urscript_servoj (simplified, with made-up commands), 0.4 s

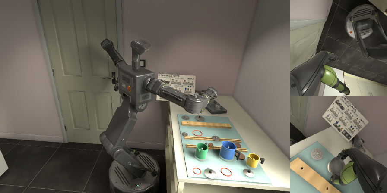R joints 51 88 -55 107 114 -59 -48, 395 -361 131, 0 1 -100, 53 85 1, 57, tips 15 11 125, 24 83 126, 6 82 125, -10 41 61, -21 40 55. L joints 16 134 -60 138 116 -71 31, 25 379 162, -88 -37 -30, -21 -25 94, 96, tips 15 12 123, 21 -106 124, 4 -106 125, -13 -107 122, -28 -104 102. Torso joints 455. Base. Camera -652 -1072 785, 53 74 -42, 82 -57 2
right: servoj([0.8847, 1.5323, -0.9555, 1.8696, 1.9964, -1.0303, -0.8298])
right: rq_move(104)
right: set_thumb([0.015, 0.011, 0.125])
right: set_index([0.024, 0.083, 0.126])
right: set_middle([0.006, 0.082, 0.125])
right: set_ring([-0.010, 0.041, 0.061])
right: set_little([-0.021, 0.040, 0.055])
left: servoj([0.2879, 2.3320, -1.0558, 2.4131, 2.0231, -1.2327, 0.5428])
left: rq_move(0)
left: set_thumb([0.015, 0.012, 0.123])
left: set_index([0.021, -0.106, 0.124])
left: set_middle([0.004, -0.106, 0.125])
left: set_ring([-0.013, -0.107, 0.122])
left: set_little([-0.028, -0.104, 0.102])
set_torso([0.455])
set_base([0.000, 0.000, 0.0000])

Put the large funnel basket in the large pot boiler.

right: servoj([1.0160, 1.3489, -0.9736, 1.6859, 1.7536, -1.0476, -0.4828])
right: rq_move(141)
right: set_thumb([0.015, 0.012, 0.124])
right: set_index([0.023, 0.081, 0.126])
right: set_middle([0.006, 0.078, 0.125])
right: set_ring([-0.011, 0.042, 0.059])
right: set_little([-0.021, 0.040, 0.053])
left: servoj([0.2856, 2.3281, -1.0565, 2.4122, 2.0200, -1.2304, 0.5452])
set_torso([0.456])
